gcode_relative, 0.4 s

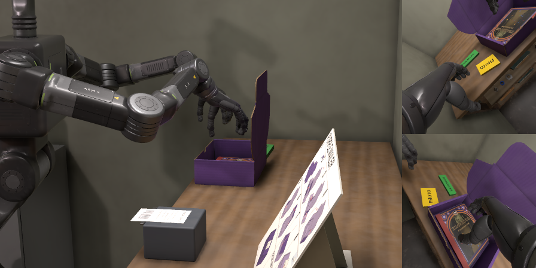R 539 152 975, -1 14 -99, 94 34 4, 70, tips 16 5 124, 21 89 125, 4 89 125, -12 90 122, -28 92 108. L 503 433 955, 0 0 -100, -89 46 0, 80, tips 15 1 124, 21 -94 126, 4 -94 125, -13 -95 121, -28 -96 107. Base. Camera 498 -1721 1398, -2 97 -22, 100 1 -2

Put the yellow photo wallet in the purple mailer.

T1 G91 G1 X-23.5 Y-80.4 Z6.2 A-0.1 B-2.1 C4.8 S69.8
T2 G91 G1 X32.2 Y-63.8 Z-1.2 A0.1 B-0.1 C-0.3 S93.2
T2 M100 (thumb) 0.0 6.2 0.0
T2 M100 (index) 0.0 -6.8 0.0
T2 M100 (middle) 0.0 -6.3 0.0
T2 M100 (ring) -0.1 -6.5 0.2
T2 M100 (little) -0.2 -5.1 -2.2
